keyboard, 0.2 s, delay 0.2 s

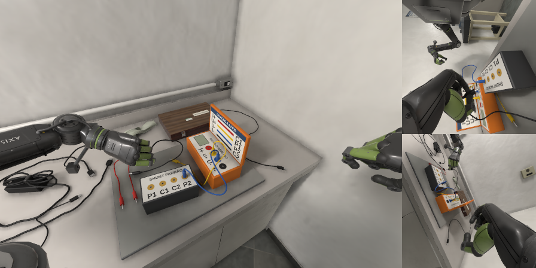R 307 248 193, 4 87 49, -79 -27 55, 14, tips 17 27 106, 17 68 108, 6 44 74, -10 40 66, -21 39 60. L -153 372 349, 59 63 50, -72 13 69, 0, tips 18 -36 106, 19 -56 108, 7 -45 63, -10 -43 56, -22 -42 51. Base. Camera 1439, 0 63 78, 100 0 0

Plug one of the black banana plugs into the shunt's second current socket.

L> d24 f5 s7 i4 e2 l2 thumb 0 1 1 index 0 -1 1
